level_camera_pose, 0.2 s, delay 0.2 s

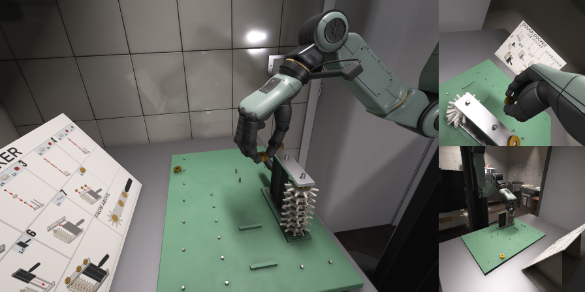R 88 227 400, -1 100 0, -95 -1 -31, 17, tips 20 39 148, 31 75 149, 8 75 150, -14 52 67. Base. Camera 422, -2 46 89, 100 4 0
R522557350499600500405499469017t500500500i500500500m500500500r500500500 B500500500

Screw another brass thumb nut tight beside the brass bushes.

R532549341500600500418500443002t500511497i498496499m500495498r500499500
